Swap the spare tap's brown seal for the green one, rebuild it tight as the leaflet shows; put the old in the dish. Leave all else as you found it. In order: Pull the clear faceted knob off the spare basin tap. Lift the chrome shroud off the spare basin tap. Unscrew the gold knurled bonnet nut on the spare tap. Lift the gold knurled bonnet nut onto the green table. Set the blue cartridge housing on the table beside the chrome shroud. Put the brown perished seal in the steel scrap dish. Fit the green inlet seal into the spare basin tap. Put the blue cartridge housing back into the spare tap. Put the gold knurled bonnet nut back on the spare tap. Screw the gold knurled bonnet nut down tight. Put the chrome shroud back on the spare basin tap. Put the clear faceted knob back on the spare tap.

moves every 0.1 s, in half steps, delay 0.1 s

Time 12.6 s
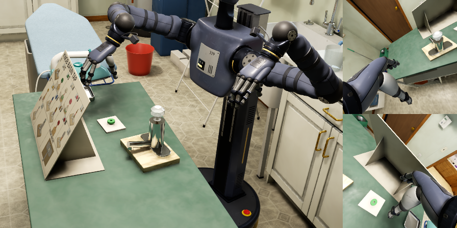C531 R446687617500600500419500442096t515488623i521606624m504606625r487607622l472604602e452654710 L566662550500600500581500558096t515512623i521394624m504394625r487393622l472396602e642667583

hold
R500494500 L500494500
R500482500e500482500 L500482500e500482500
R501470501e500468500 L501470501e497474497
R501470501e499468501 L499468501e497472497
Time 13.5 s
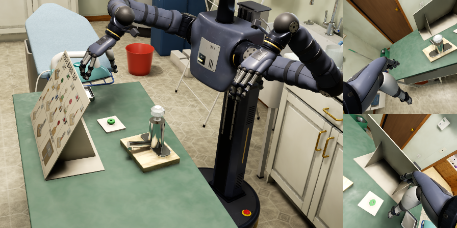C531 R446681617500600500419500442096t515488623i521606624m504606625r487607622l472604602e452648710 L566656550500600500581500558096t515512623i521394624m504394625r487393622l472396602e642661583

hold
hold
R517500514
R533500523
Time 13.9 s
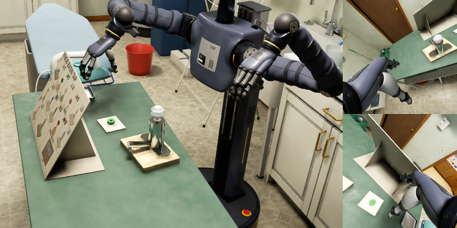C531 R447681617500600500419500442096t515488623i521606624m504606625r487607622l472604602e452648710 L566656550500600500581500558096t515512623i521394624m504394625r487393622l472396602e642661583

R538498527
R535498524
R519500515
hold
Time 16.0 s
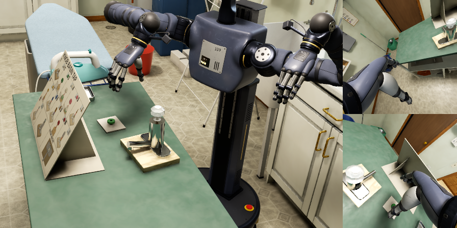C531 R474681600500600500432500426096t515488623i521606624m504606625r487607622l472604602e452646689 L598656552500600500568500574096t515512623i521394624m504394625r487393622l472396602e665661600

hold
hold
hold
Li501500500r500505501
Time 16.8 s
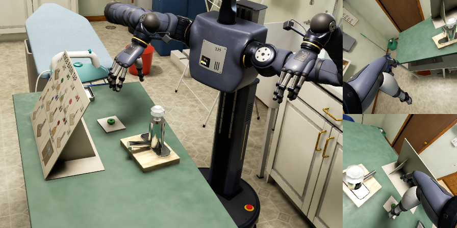C531 R474681600500600500432500426096t515488623i521606624m504606625r487607622l472604602e451647689 L598656552500600500568500574096t515512623i523395624m506394625r488451601l475441604e665661600

Ll503521458
Ll500500478
Lr500499497l500499493
Lr500500499l500499497
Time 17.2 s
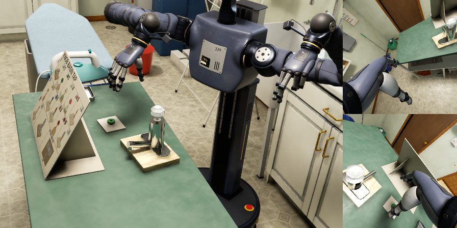C531 R474681600500600500432500426096t515488623i521606624m504606625r487607622l472604602e451647689 L598656552500600500568500574096t515512623i523394624m506394625r490460567l478461561e665661600

Ri501500500r500495501 Ll501500498
Rm501500500r500472499l501485506
Ri502500500m502500500r501440477l505454502 Ll501500499
Rr502441452l507436478
Rr504465447l506452454
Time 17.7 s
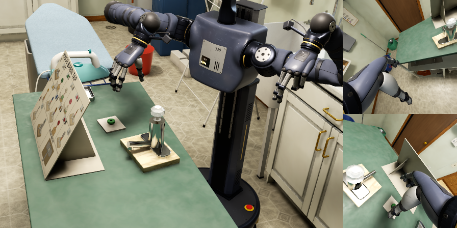C531 R474681600500600500432500426096t515488623i522605624m505606625r486575620l473586609e451647689 L598656552500600500568500574096t515512623i523394624m506394625r490460566l479461560e665661600

Rr502491466l504479458
Rl501499479
Rr500500497l500502494
R497496509t500506501i501490501m500493500l501501496 Lt500494501i501510501m500507500
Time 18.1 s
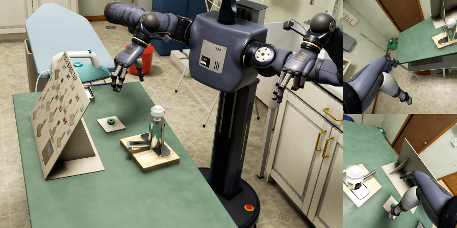C531 R474681600500600500432500426096t515488623i523606624m506606625r490540567l478538563e451647689 L598656552500600500568500574096t515512623i523394624m506394625r490460566l479461560e665661600

R491484527t500512501i501485501m500488500 Lt500488501i501515501m500512500
R479468552t500512501i500486501m500488500 Lt500488501i500514501m500512500
R469454577t500513500i500489500m500488500 Lt500487500i500510500m500512500
R466452583t500512500i500488500m500488500 Lt500495500i500505500m500506500
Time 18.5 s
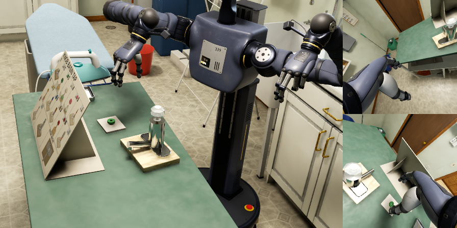C531 R471676608500600500432500426078t515500624i524591626m506594625r490540566l479539560e448644698 L598656552500600500568500574078t515500624i524409626m506406625r490460566l479461560e665661600

R474460569t500513500i500489500m500488500 Lt500494500i500504500m500505500
R484474543t500513500i500489500m500488500 Lt500496500i500501500m500501500
R492488517t500511500i500488500m501488500 Lt501483500i499506500m500507500r500499498l500500499
Rt500510500i500487500m501488500 Lt500497500i500501500m500502500r500499500l501500500
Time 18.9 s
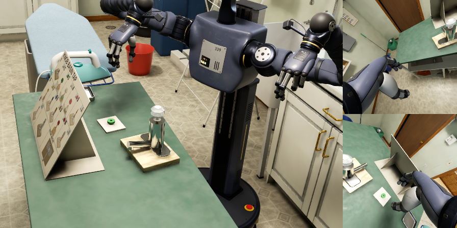C531 R466669621500600500432500426052t515513624i524578626m506582625r490540566l479539560e445643707 L598656552500600500568500574067t515494624i524414626m506411625r490460566l479461560e665661600

Rt500509500i500494500m500488500 Lt500502500i500499500m500502500l500500501
Rt500509500i500495500m500495500 Lr500500501l500500501
Rt500503500m500495500 Lt500504500
Rt500503500
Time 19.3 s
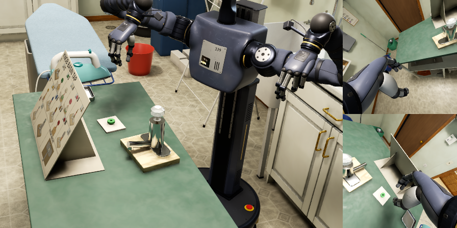C531 R466669621500600500432500426029t515524624i524568626m506568625r490540566l479539560e445643708 L598656552500600500568500574062t515491624i524414626m506414625r490459566l479461560e665661600

Rt500503499i500497499m500497499r500500499
R504502498499500499500t500501500i500499500m500499500
R510506495498500493500t500502500
R521512489497500483500i500501500
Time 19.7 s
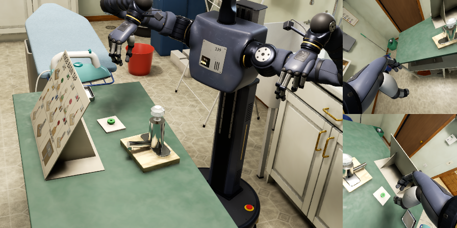C531 R466669621500600500432500426022t515528624i524564625m507565625r490540566l479539560e445643708 L598656552500600500568500574063t515492624i524414626m506414625r490460566l479461560e665661600

R533520482496502472500t500501500e497514492
R547524479493504461500e496518493
R560524474493506449500e494526489
R574522471494508439500e494532486
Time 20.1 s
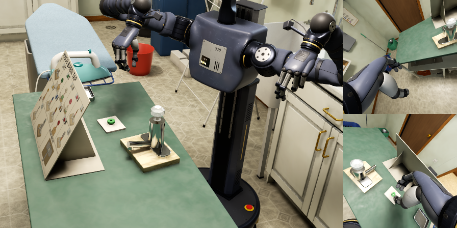C531 R474673617520598496432511427022t515529624i524565625m507565625r490540566l479539560e444646706 L598656552500600500568500574063t515492624i524414626m506414625r490460566l479461560e665661600

R582518468496512428500e494540483
R588506467497516418500e492548485
R589492466503522407500e494554483
R584476463509526396500e495560482
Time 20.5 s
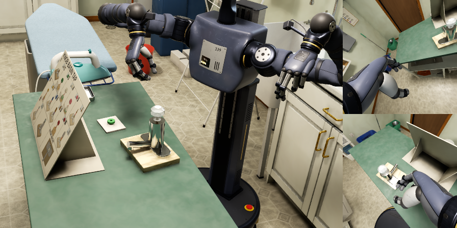C531 R494676609567574488440543432022t515529624i524565625m507565625r490540566l479539560e443655702 L598656552500600500568500574063t515492624i524414626m506414625r490460566l479461560e665661600

R569460461516532386500e497566483
R549446456526536379500e498572487
R522438450535536371500e502574486
R488438442545536364500e505578489
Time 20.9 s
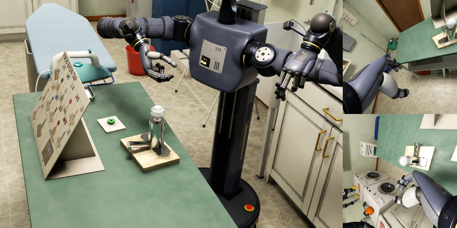C531 R511663598594492468492588453022t515529624i524565625m507565625r490540566l479539560e442672697 L598656552500600500568500574063t515492624i524414626m506414625r490460566l479461560e665661599

R453450437553536358500e507582496
R447470451552528368500e508576500
R477490481546516390500e505556510
R489498495545512402500e499536518
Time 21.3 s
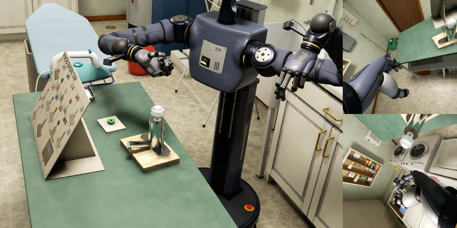C531 R501651585542437435570568478022t515529624i524565625m507565625r490540566l479539560e444687697 L598656552500600500568500574063t515492624i524414626m506414625r490460566l479461560e665661600

R463494490552516401500
R439496484556520396500
R430510484557518395500
R435530491557516398500
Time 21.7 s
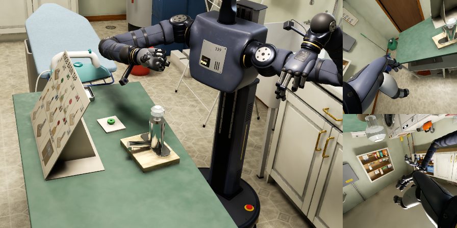C531 R492651582493451413597516483022t515529624i524565625m507565625r490540566l479539560e443690700 L598656552500600500568500574063t515492624i524414626m506414625r490460566l479461560e665661599

R445544498556516399500
R456556506552518403500e495504517
R466564512549518409500
R474566519547520415500
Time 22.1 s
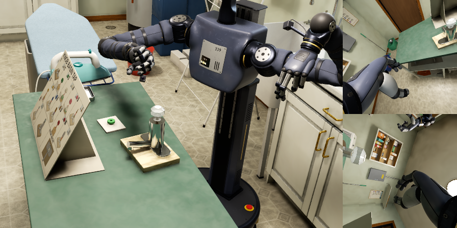C531 R477665582464517408576448461022t515529624i524565625m507565625r490540566l479539560e442690705 L598656552500600500568500574063t515492624i524414626m506414625r490460566l479461560e665661599

R482568525545520422500e496502513
R491566530543520431500e493496516
R497558533538520439500e497496509
R501554531534518447500e497498509
